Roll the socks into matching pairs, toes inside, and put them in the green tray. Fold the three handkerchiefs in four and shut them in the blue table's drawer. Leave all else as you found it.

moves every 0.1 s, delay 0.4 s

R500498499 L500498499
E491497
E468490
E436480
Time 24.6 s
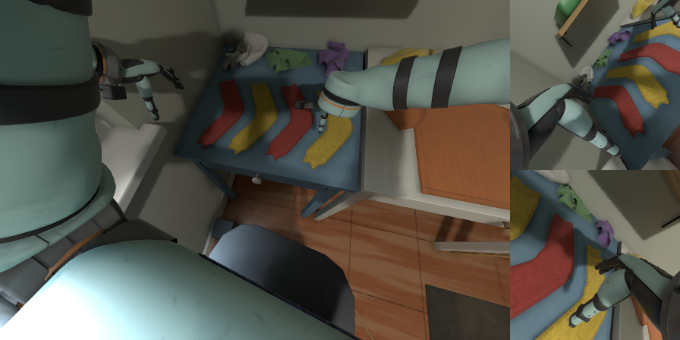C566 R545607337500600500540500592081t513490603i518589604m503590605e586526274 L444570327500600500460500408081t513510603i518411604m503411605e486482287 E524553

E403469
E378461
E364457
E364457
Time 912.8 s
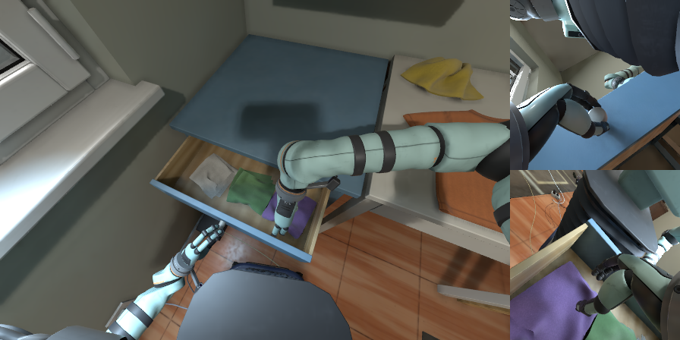C562 R517615276507599515457517411054t513506604i518572605m503573605e590550282 L471622266574514566490599491027t514478605i519441605m503437605e407599183 E509541

R505468505497506501500
R506470505498507501500
R507473505498508501500
R509475505498510502500
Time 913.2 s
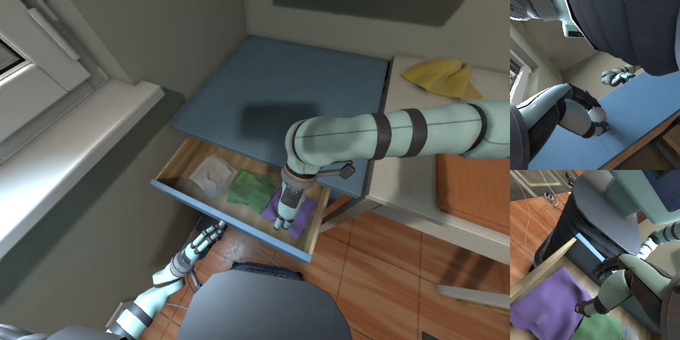C562 R519602277506599512450513414057t513505604i518574605m503574605e594541281 L471622266574514566490599491027t514478605i519441605m503437605e407599183 E509541

R512475506498513502500
R514475507498514501500
R516475507498515501500
R517476506498517502500
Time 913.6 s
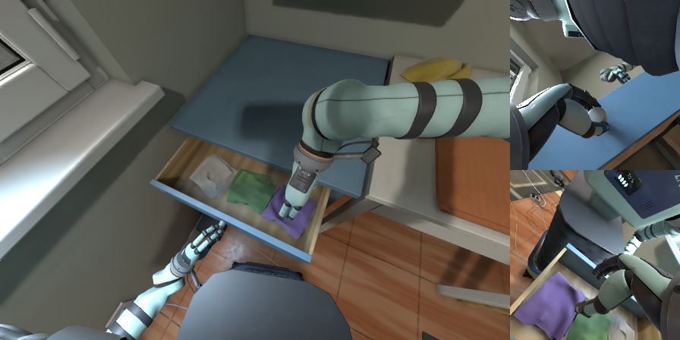C562 R522590280505600508440509421057t513505604i518574605m503574605e600534277 L471622266574514566490599491027t514478605i519441605m503437605e407599183 E509541

R518477506498518502500e521486478
R518478506498517502500
R517479505499516502500
R516482505499515501500
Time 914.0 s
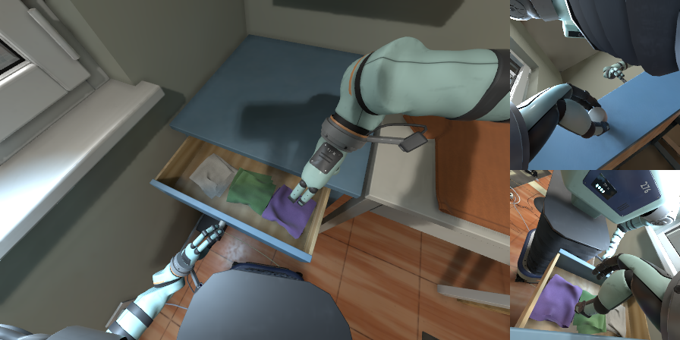C562 R529579283504600504422505437057t513505604i518574605m503574605e609529269 L471622266574514566490599491027t514478605i519441605m503437605e407599183 E509541

R514485504499514501500
R511487503499511501500
R508490502500508501500
R505494501500505501500
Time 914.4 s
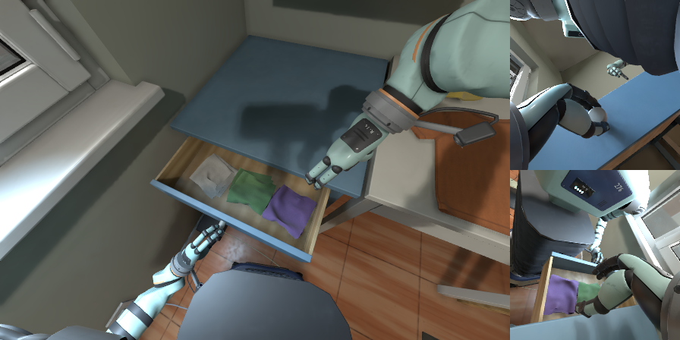C562 R536571286502600501409502459057t513505604i518574605m503574605e617524259 L471622266574514566490599491027t513478605i519441605m503437605e407599184 E509541

R502497500500502500500
hold
hold
hold
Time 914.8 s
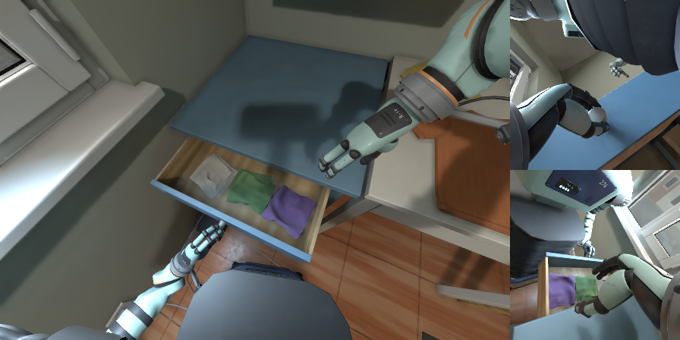C562 R540567287500600500404500471057t513505604i518574605m503574605e621522254 L471622266574514566490599491027t513478605i519441605m503437605e407599184 E509541

R500498499
L499499500
L500499502
L501499504
L503499508
L505499511
L506499513
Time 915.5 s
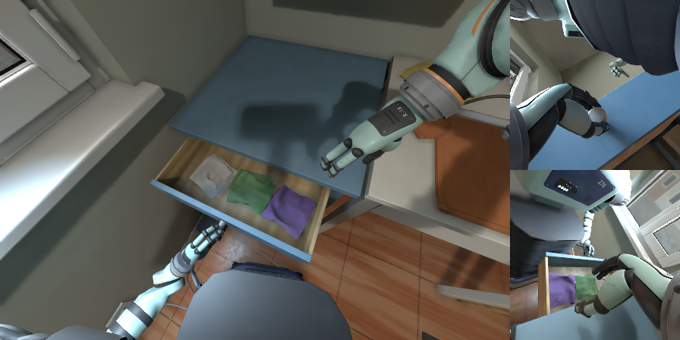C562 R541567287500600500404500471057t513505604i518574605m503574605e621522254 L471622266574514566490599490027t514478605i519441605m503438605e407600184 E509541

L507499515
L508498517
L509498519
L510499520
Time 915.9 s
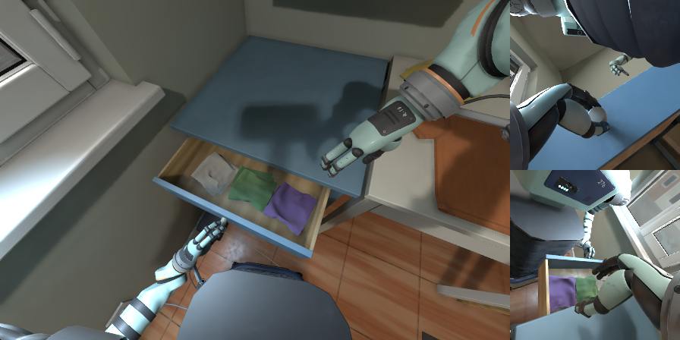C562 R541567287500600500404500471057t513505604i518574605m503574605e621522254 L473622269574514566490599491027t514478605i519441605m503438605e408601186 E509541

L510499521
L511498522500499500500
L511498522
L511498523
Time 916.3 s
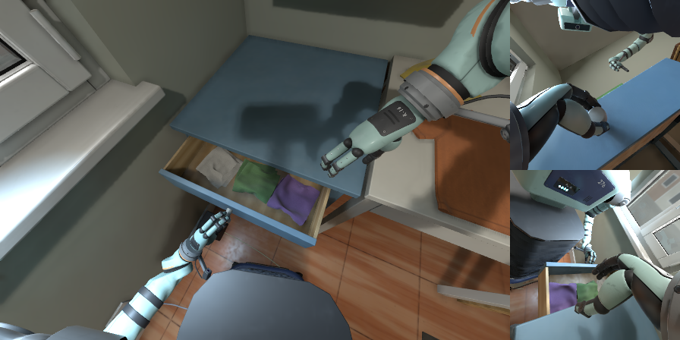C562 R541567287500600500404500471057t513505604i518574605m503574605e621522254 L476622277574514566490599491026t514478605i519441605m503438605e410606193 E509541

L512498523
L512498522
L512499522
L511498521
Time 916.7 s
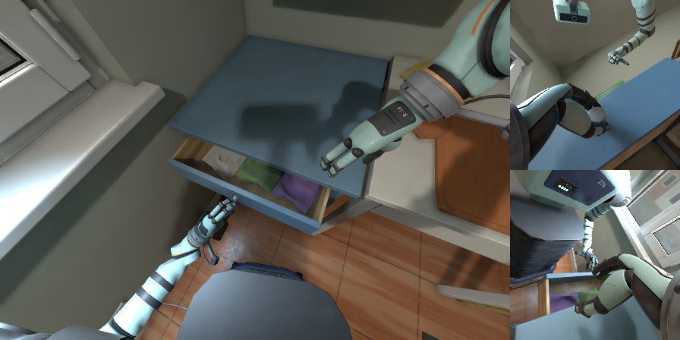C562 R541567287500600500404500471057t513505604i518574605m503574605e621522254 L481622287573514566490599491026t514478605i519441605m503438605e414611200 E509541

L511498520500499500500
L510498519
L509498517
L509498515
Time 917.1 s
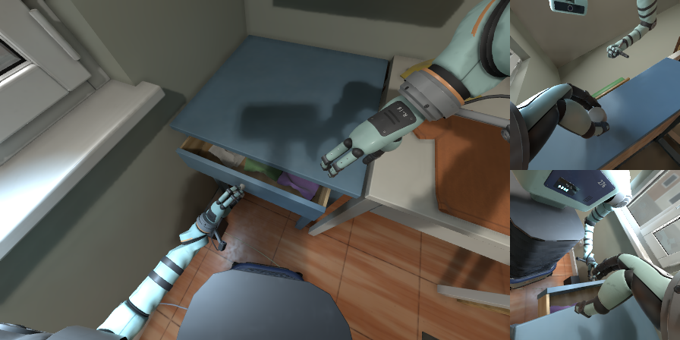C562 R541567287500600500404500471057t513505604i518574605m503574605e621522254 L486622296573513567490599491026t513478604i519441605m503438605e417615209 E509541

L508498513
L506498511
L503497511501499499500
L502497509t498483493i499507498m500504499
